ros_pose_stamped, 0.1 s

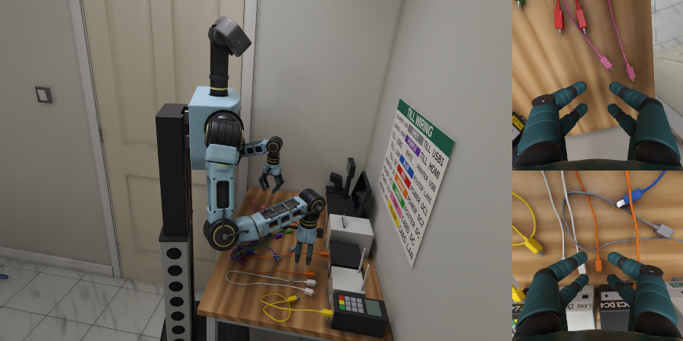R 354 -241 82, 0 0 -100, 30 95 0, 27, tips 19 -21 131, 19 22 131, -19 22 131, -19 -21 131. L 299 226 103, 0 0 -100, -84 54 0, 30, tips 18 23 131, 19 -23 131, -19 -23 131, -19 23 131. Base. Camera 71 -1097 798, 10 90 -41, 99 -9 6
right_pose: {position: {x: 0.3544, y: -0.2413, z: 0.0816}, orientation: {x: -0.154, y: -0.988, z: 0.002, w: 0.000}}
right_gripper: {position: 0.0271}
right_thumb: {thumb_x: 0.0188, thumb_y: -0.0215, thumb_z: 0.1306}
right_index: {index_x: 0.0186, index_y: 0.0218, index_z: 0.1308}
right_middle: {middle_x: -0.0186, middle_y: 0.0218, middle_z: 0.1307}
right_ring: {ring_x: -0.0186, ring_y: -0.0214, ring_z: 0.1307}
left_pose: {position: {x: 0.2993, y: 0.2258, z: 0.1028}, orientation: {x: -0.480, y: 0.877, z: 0.002, w: 0.001}}
left_gripper: {position: 0.0301}
left_thumb: {thumb_x: 0.0185, thumb_y: 0.0234, thumb_z: 0.1307}
left_index: {index_x: 0.0186, index_y: -0.0229, index_z: 0.1313}
left_middle: {middle_x: -0.0186, middle_y: -0.0227, middle_z: 0.1311}
left_ring: {ring_x: -0.0186, ring_y: 0.0232, ring_z: 0.1313}
base: {forward: 0.0000, left: 0.0000, turn_left: 0.000}

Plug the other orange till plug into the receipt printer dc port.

right_pose: {position: {x: 0.3562, y: -0.2420, z: 0.0711}, orientation: {x: -0.149, y: -0.989, z: 0.002, w: 0.001}}
right_gripper: {position: 0.0270}
right_thumb: {thumb_x: 0.0188, thumb_y: -0.0215, thumb_z: 0.1305}
right_index: {index_x: 0.0186, index_y: 0.0222, index_z: 0.1308}
right_middle: {middle_x: -0.0186, middle_y: 0.0217, middle_z: 0.1308}
right_ring: {ring_x: -0.0186, ring_y: -0.0217, ring_z: 0.1307}
left_pose: {position: {x: 0.2990, y: 0.2256, z: 0.1030}, orientation: {x: -0.480, y: 0.877, z: 0.002, w: 0.000}}
left_index: {index_x: 0.0186, index_y: -0.0224, index_z: 0.1317}
left_middle: {middle_x: -0.0186, middle_y: -0.0226, middle_z: 0.1306}
left_ring: {ring_x: -0.0186, ring_y: 0.0240, ring_z: 0.1305}
base: {forward: 0.0003, left: -0.0001, turn_left: 0.000}
